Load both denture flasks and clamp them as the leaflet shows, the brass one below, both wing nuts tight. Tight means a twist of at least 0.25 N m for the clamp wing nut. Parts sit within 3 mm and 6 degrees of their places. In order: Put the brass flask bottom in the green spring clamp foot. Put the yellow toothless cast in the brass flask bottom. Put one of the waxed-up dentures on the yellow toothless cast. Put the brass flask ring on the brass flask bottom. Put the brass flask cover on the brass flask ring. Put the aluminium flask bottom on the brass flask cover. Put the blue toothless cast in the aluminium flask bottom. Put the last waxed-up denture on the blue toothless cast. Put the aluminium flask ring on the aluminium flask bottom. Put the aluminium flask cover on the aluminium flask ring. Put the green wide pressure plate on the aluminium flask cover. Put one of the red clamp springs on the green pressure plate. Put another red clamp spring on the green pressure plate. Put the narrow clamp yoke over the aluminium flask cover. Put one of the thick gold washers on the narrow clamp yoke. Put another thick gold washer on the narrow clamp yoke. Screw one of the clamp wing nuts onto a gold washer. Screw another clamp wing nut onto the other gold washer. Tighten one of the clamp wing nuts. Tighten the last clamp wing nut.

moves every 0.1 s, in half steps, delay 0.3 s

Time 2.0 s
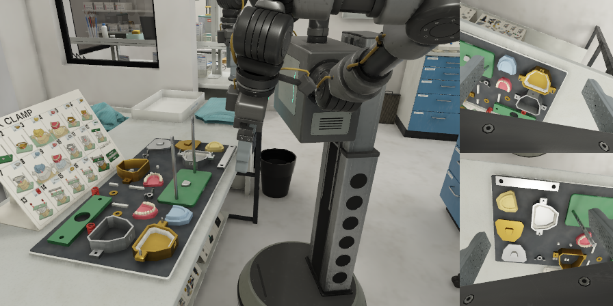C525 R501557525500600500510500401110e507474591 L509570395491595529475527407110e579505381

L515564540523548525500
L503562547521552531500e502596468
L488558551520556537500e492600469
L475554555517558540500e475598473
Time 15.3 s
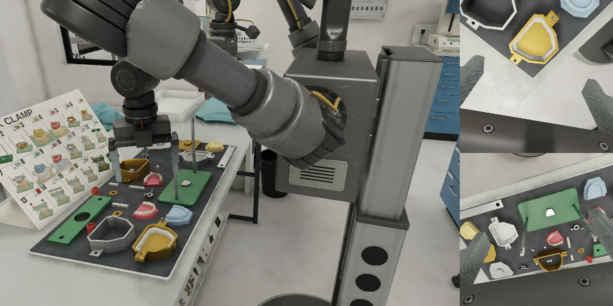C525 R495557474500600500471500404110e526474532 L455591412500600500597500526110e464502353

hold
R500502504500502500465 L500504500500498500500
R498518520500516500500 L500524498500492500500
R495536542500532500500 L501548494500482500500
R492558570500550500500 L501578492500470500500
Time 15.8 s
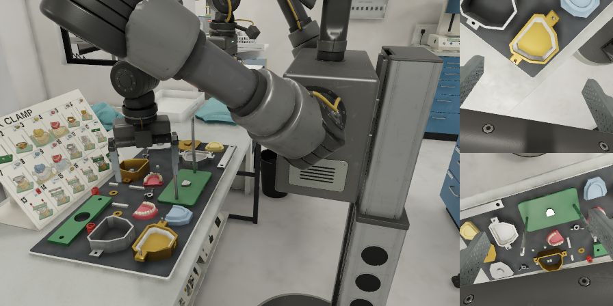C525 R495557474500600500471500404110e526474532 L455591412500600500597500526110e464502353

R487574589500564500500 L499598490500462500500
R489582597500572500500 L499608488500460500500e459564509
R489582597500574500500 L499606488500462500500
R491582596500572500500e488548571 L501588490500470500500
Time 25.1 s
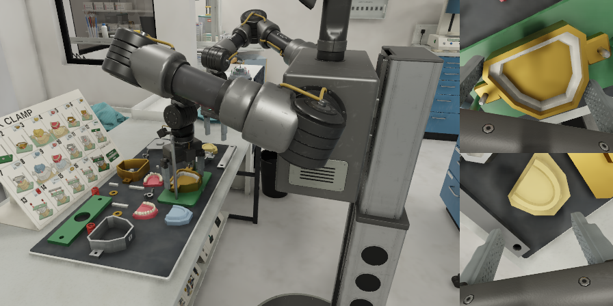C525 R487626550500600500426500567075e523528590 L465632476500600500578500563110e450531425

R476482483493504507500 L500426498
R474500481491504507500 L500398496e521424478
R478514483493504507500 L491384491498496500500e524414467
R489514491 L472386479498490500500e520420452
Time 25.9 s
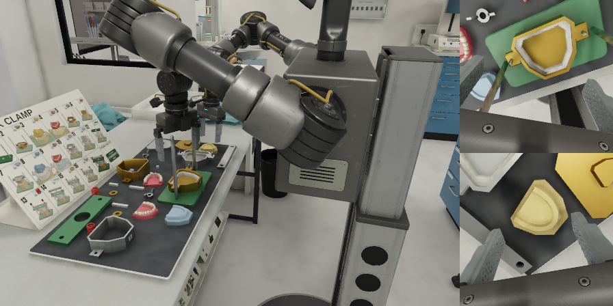C525 R481626546494600494428500569075e523530590 L460603472500600500573500568110e454510414

L421518404500464500500
L438522394498462500500
L457520384498460500500e490514398
L476522378500460500500e497514391
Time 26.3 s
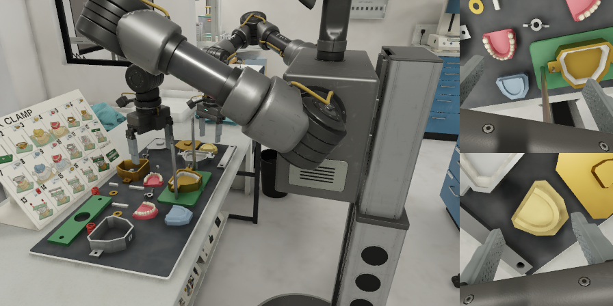C525 R481626546494600494428500569075e523530590 L443603456500600501556499583110e450512397

L489518388500464500500e504510398
L494516411500472500500e506512418
L497508443498482500500
L499504472498490502500
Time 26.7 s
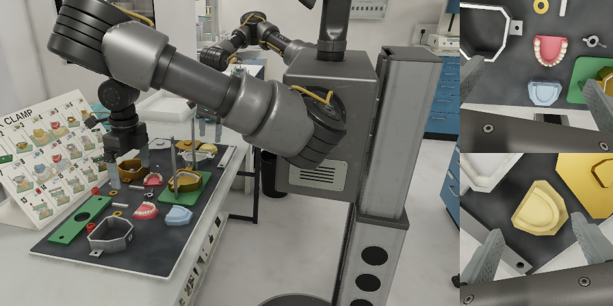C525 R481626546494600494428500569075e523530590 L437607432500600500532499595110e449515376

L501500490
hold
hold
hold
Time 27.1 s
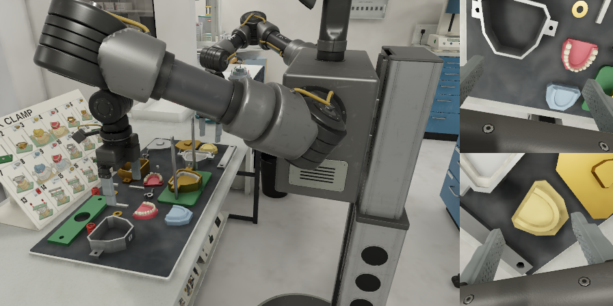C525 R481626546494600494428500569075e523530590 L436609425500600500523500597110e449516369

hold
L500500502
R500500500
L500500502
hold
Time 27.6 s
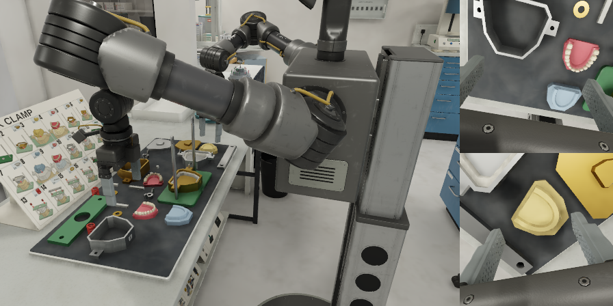C525 R481626546494600494428500569075e523530590 L436609424500600500523500597110e449516369

hold
R498516498 L500500500
R498530498
R498538498
R498534498
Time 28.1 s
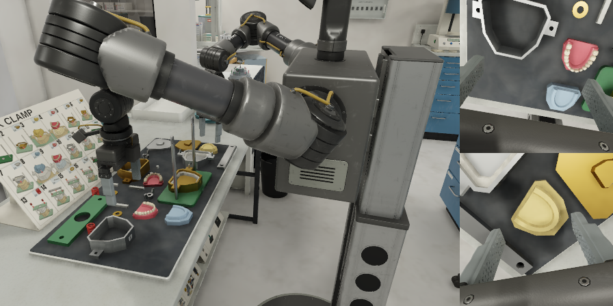C525 R481626546494600494428500569075e522530590 L436609425500600500524500597110e449516369

R498526498
R500514500
hold
R500500500
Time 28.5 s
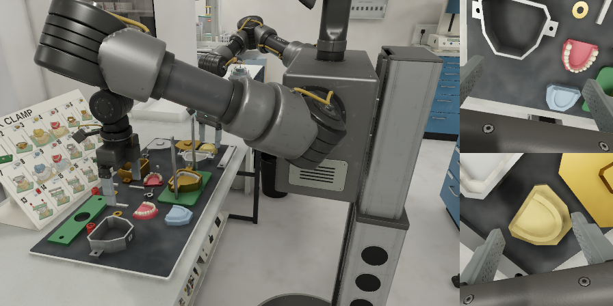C525 R480633545494600494428500569075e520535590 L436609425500600500524500597110e449516369

hold
hold
R500500500500500500460 L500500500500500500469
R500500500500500500460
R500500500500500500460
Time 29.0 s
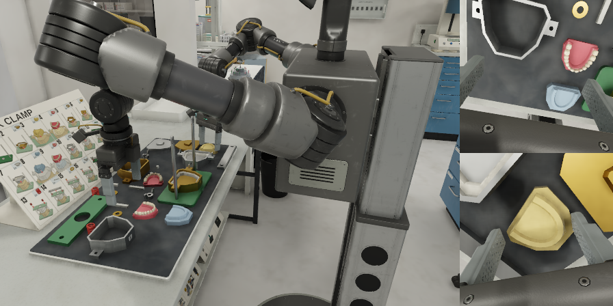C525 R480634545494600494428500569075e520535590 L436609425500600500524500597110e449516369

R500500500500500500460
R500500500500500500490
R500500500500500500490
R498486496500504500490 L501508512
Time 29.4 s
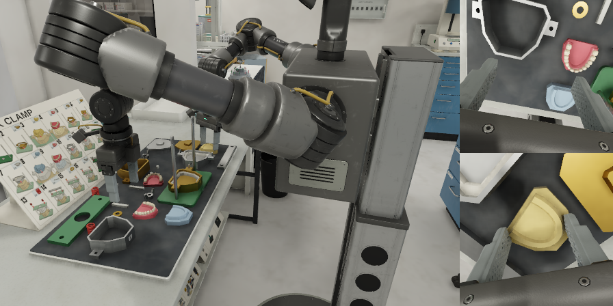C525 R480634545494600494428500569060e520535590 L436609425500600500524500597079e449516369

R491460487500510500500 L504522533
R481430472500522500500 L507542559
R469404456500536500500e480432461 L511562582
R460390445500546498500e474420449 L510566584
R457386439500550498500e473420440 L508560567
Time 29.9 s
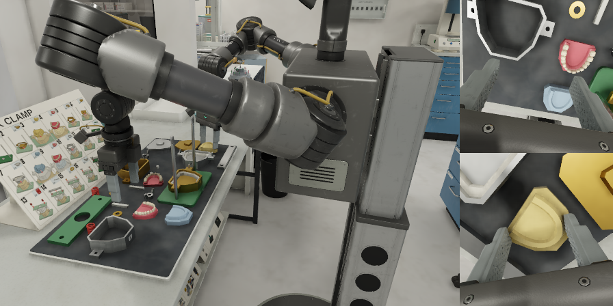C525 R479629544494600495431500573060e519531588 L437611429500600500523500597079e447519375

R457388437500552500500e475426437 L505542539
R457388435500552500500e478428433 L502524516
R458388433500554500500e480430429 L500508502
R460392431500556500500e484424418
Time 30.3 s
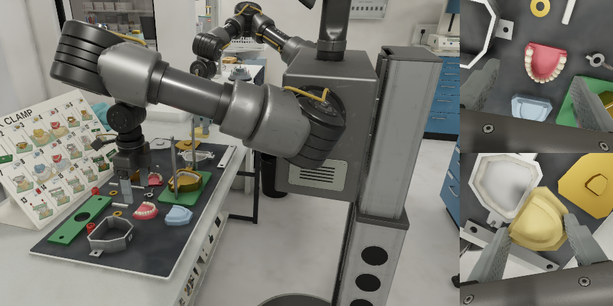C525 R471608533493600497457500590060e514516577 L438624444500600499524501597079e443527390

R465402423500562500500e487422408
R474418410500568500500e481436403
R488440396500574500500e480450399
R501468389500576500500e478462399
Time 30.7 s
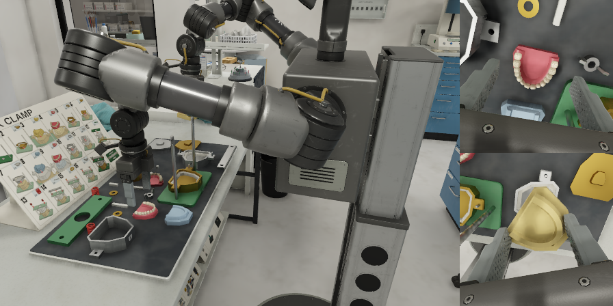C525 R463586520492600500494500600060e511501561 L438626445500600500523500597079e443528391

R509488386500576500500e471480402
R513502387500578500500e465498407
R515530393500572500500e455520416
R513566407500562500500e446542429
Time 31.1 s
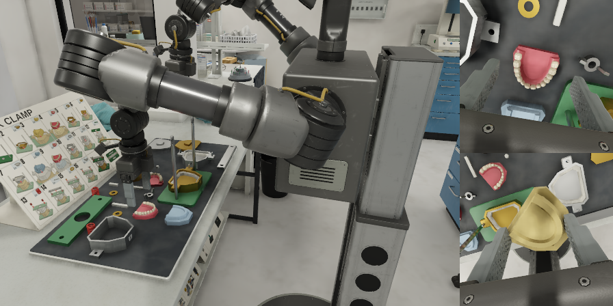C525 R461576499493600504544500590060e506493541 L438626445500600500524500597079e443528390

R510600435500544500500e439562453
R506620466498524502500e442574477
R503632490
R502632500
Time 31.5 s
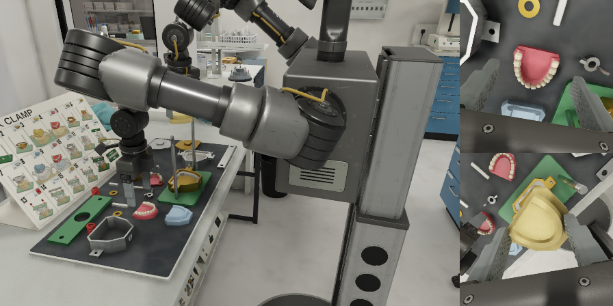C525 R464584479496600507580499561060e496500526 L439625444500600500524500597079e443528390

R502618502500500500500
R500594500
R500562500
R500532500 L502500500
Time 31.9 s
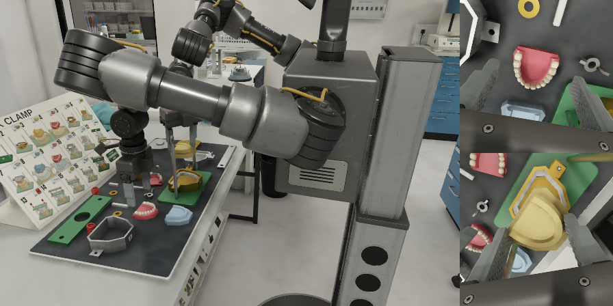C525 R464610476496600506583500555060e485517524 L438626445500600500524500597079e443528390

hold
R502502502
hold
hold
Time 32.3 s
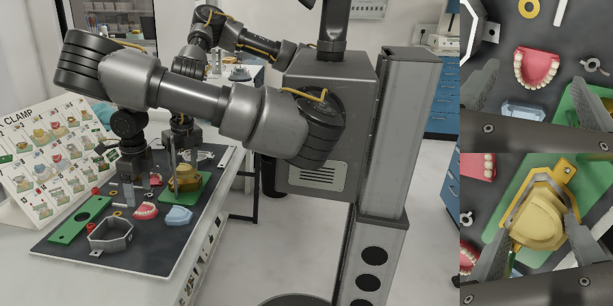C525 R464621476496600507584500555060e483523524 L438626445500600500523500597079e443528390

hold
R500504500 L504504498503500508496
R502510500 L508510499504500515500
R502516500 L506522499503500512500
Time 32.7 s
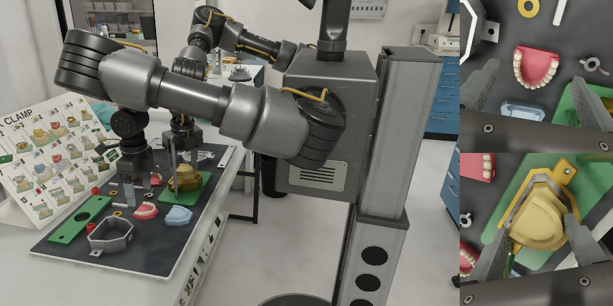C525 R464622476495600507584500555060e483523524 L439626445500600500524500597079e443528390

R502520500 L500532500
R500522500e496508498 L498538500
R500520500 L496536502
R500516500 L498532500
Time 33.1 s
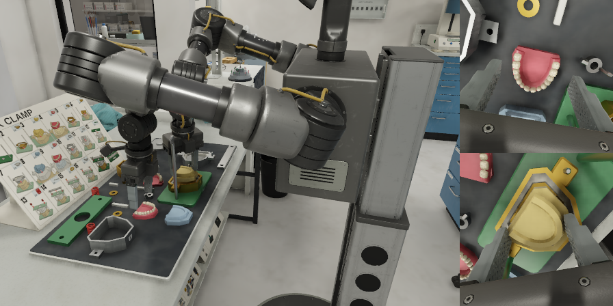C525 R465625476495600507584500555060e482526524 L439630444493600501523500597075e442530390

R500512500 L500526500
L500520500
R500500500 L498514502
hold
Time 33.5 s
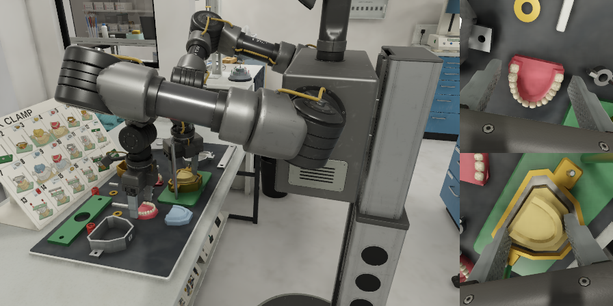C525 R465628477496600507584500555060e481527523 L439636444493600501523500597075e441535391

hold
hold
R500502500500502500510 L502500500502500500460
R500502500500502500507 L500500500502500500460
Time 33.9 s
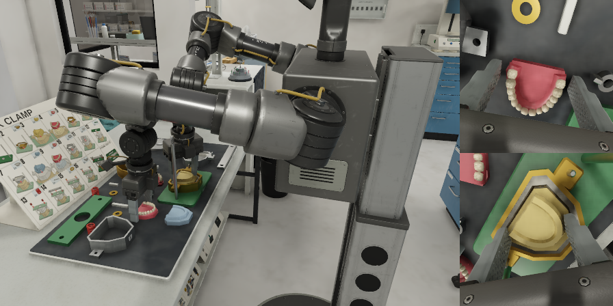C525 R465628477496600507584500555060e481527523 L439638445493600501523500597075e441537392

L500500500500500500460
L500500500500500500460
L500500500500500500490
R502498500 L500500500500500500490
R500494500 L500500500500500500490
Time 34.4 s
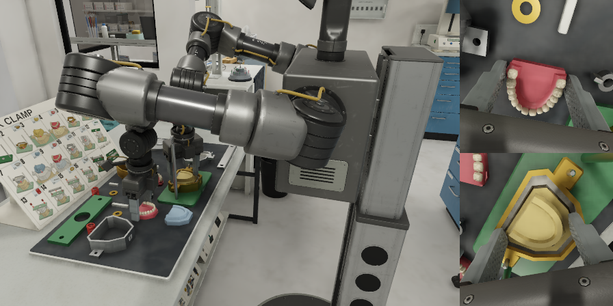C525 R464628476496600507584500554067e481528523 L439638445492600502523500597064e441537391

R498472502
R489450509 L502494500
R464440530498498500500 L502472500
R435444553498496500500 L500444502e511454495
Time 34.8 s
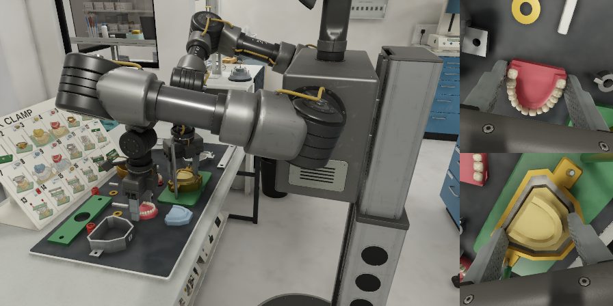C525 R464626477496600507584500554067e481526523 L439638445493600502523500597063e441537391

R415460571498496498500 L499412512e518430498
R409476576 L499392528
R406486578498498498500 L498392552
R408490580498496500500 L499406576
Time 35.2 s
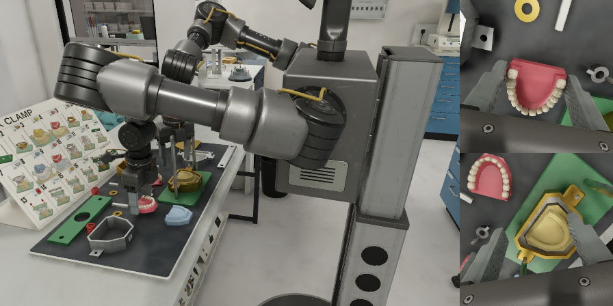C525 R456617484496600506583500556067e484521528 L439631445492600502523500597063e442533391

R417490589496494500500e501504512 L513422592
R432486599496494500500 L533432597
R469480607496494498500 L562438588
R506478605496494498500 L584450572
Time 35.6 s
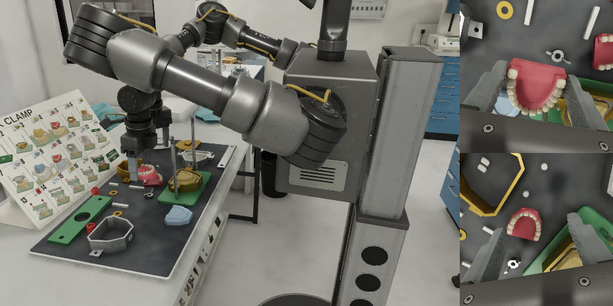C525 R435613501498600504581500558067e485521533 L439609459493600502523500597063e448517400

R530480588496494498500 L594484559e529482564
R533484562498494500500 L589526549
R522492535 L559574531
R510496515 L529604513
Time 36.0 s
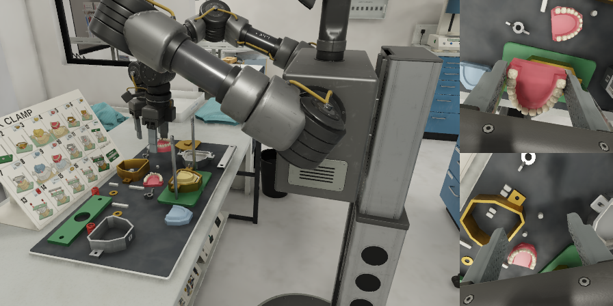C525 R433610520500600501579500561067e488520540 L451600473492600502523500597063e453511411

R502500502500500498500 L506600501
L500576498
L502542500
R502498500 L502518500
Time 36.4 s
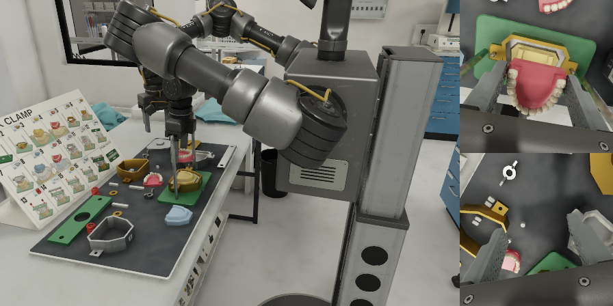C525 R437608527500600500578500563067e492517549 L462617478493600502523500597063e452522423

L502504500
hold
hold
hold
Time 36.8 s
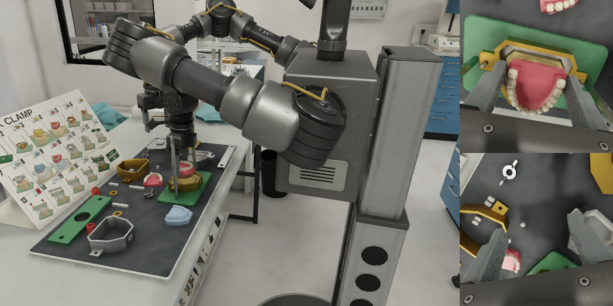C525 R437608527500600500578500563067e492518549 L462623478492600502524500597063e451526424

L500500500
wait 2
L500506500
L502512500
L502518500
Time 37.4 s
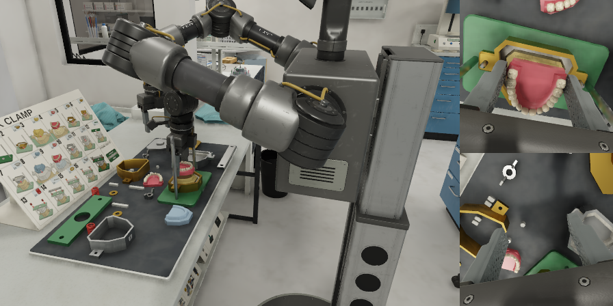C525 R437608527500600500578500563067e492518549 L462623478492600502524500597063e451526424

L500520500
L500520500
L500518498
hold
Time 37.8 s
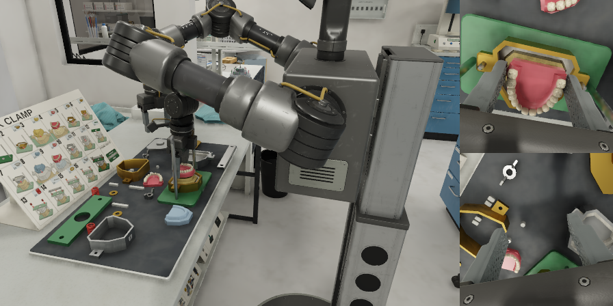C525 R437608527500600500578500563067e492518549 L462626478493600502524500597063e451529425

L500500500e504492502
Le504492502
hold
hold
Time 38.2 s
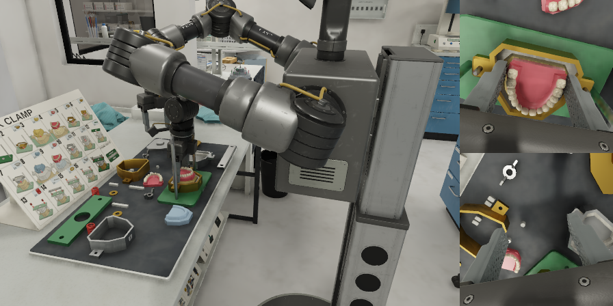C525 R437608526500600500578500563067e492518549 L462628478492600502524500597063e450530426

R500500500500500500540 L500500500500500500513
R500500500500500500540
R500500500500500500540
R500500500500500500529
hold
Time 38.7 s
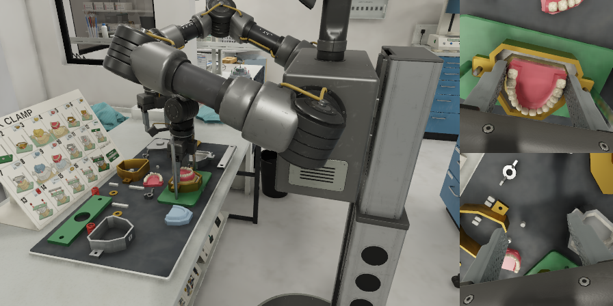C525 R437608527500600500578500563067e492518549 L462628478492600502524500597063e451529426

hold
L500484500
L500458500
L500422500
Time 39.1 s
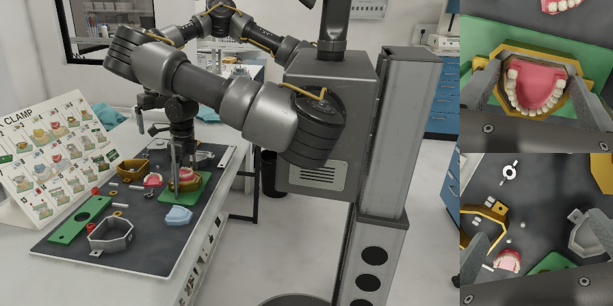C525 R437608527500600500578500563110e492518549 L462628478492600502524500597076e451529426

L500390500
R502498498 L502372498
L502366498
R495504489 L499370488498492500500e538412466
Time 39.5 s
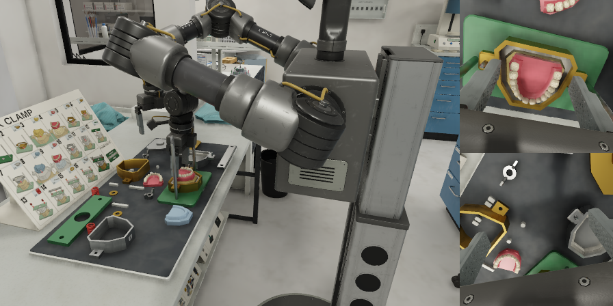C525 R437609527500600500578500563110e492518549 L462618478492600502523500597076e453520423

R481514474 L497374473498478498500e550404455
R465528452 L492396447500460498500e539418438
R450538432 L488432418500442496500e516448419
R441546419 L486470400500428496500e502468412
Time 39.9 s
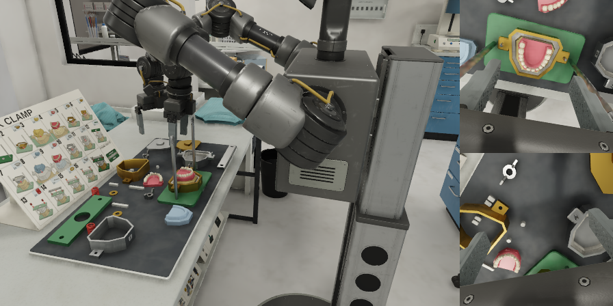C525 R436609525500600500578500563110e491519546 L462591477492600502520500598076e461502415

R438552414 L484498395501424494500e493488409
R448550425 L486518396501422494500e483508407
R462544445e476560431 L488534398501424494500
R477532469 L488554400500424496500
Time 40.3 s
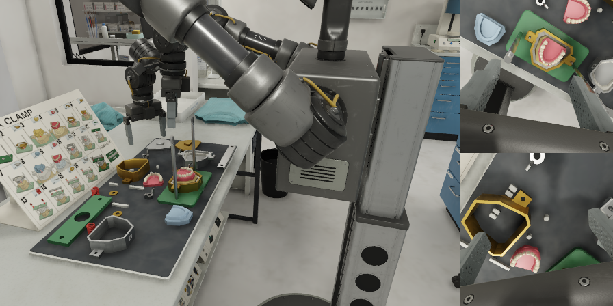C525 R426617512501600500578499563110e482528529 L460579461494600499479499598076e462494398

R489520487 L487572402500424498500
R496508498 L485584404500426498500
L487590404502428498500
L490584414502436498500
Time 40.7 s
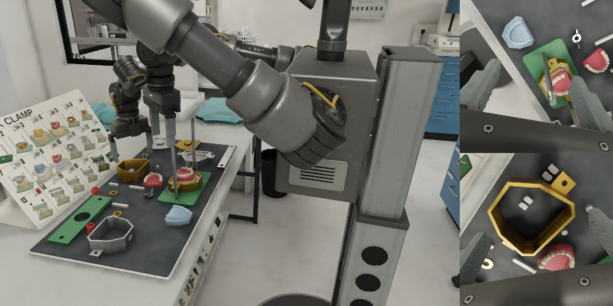C525 R419625502500600500578500563110e478537518 L457587441498600499432499574076e456501380

L492566433502450498500e489550436
L495542457502468498500e497532457
L496520479500482500500e499516478
L499508494e499504494
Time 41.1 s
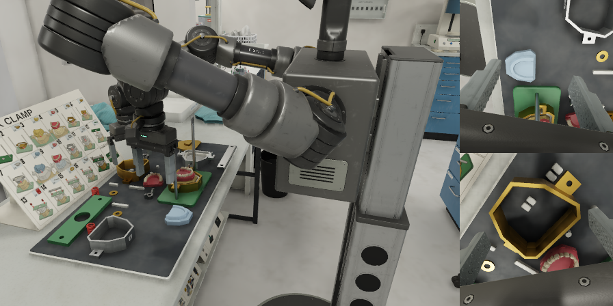C525 R419625502500600500578500563110e478538519 L454604422500600500406500535076e451514364

L500502498
hold
L502500500500500500500
L500500500
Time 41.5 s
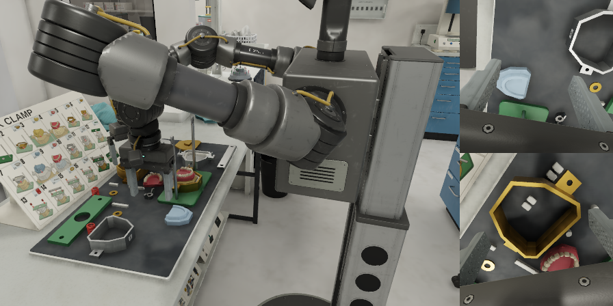C525 R419625502500600500578500563110e478538519 L454609418500600500403500524076e451516361

R500504502
R500518502
R500534500
R500538500
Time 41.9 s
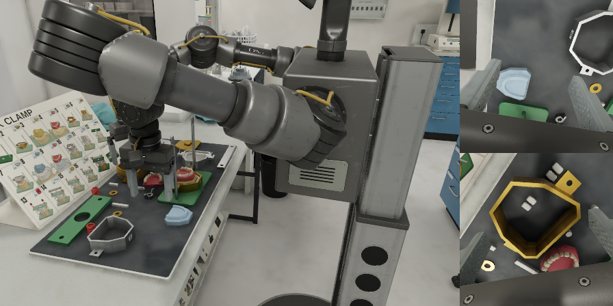C525 R419625502500600500578500563110e478538519 L454609418500600500403500524076e451516361

R500534500e495532505
R500524500e496530504
R502514500e498518502
hold
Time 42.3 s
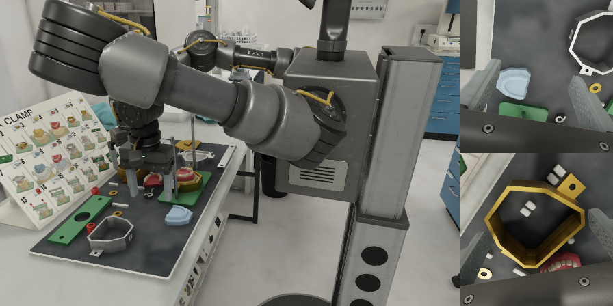C525 R419631502500600500578500563110e477543519 L454609418500600500403500524076e451516361

hold
R500500500
hold
hold
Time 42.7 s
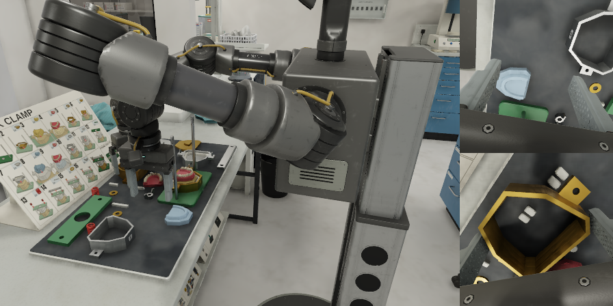C525 R419634502500600500578500563110e477545519 L454609418500600500403500524076e451516361

hold
R500500500500500500460
R500500500500500500460
R500500500500500500460
R500500500500500500460
R500494498500498500490
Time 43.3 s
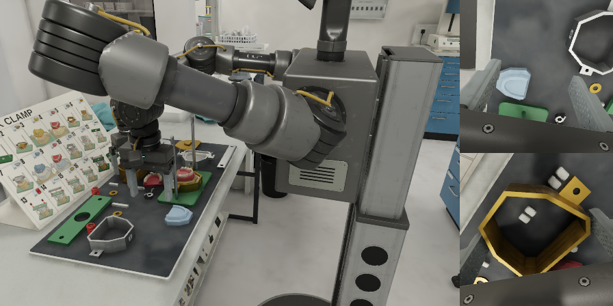C525 R419634502500600500578500563104e477545519 L454609418500600500403500524076e451516361

R502472496500488500490
R507442495500474500490
R511410491500454502500
R516390488498436500500
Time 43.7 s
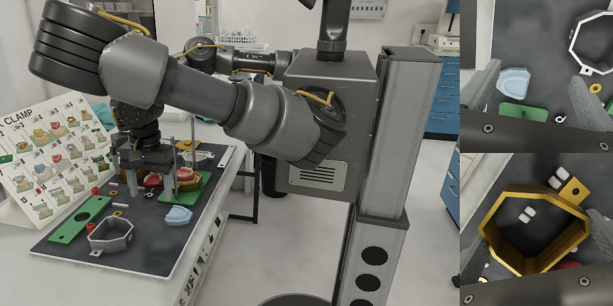C525 R419633502501600500576499565103e477544518 L453609418500600500403500524076e451516361

R518384486498426500500
R518388486500424500500
R516392484500424500500
R516392484500424500500
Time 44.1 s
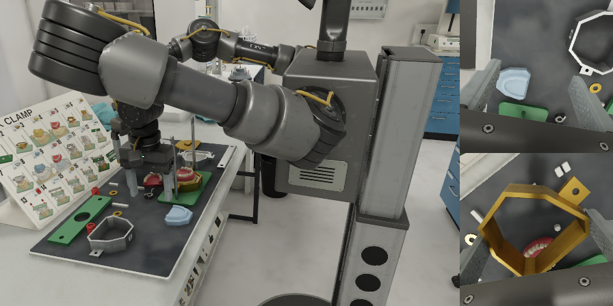C525 R421616500500600500550500586103e479533520 L454609418500600500403500524076e451516361

R516392486500426500500 L502498500
R518392484500426500500
R520396484500424500500
R522404484500424500500
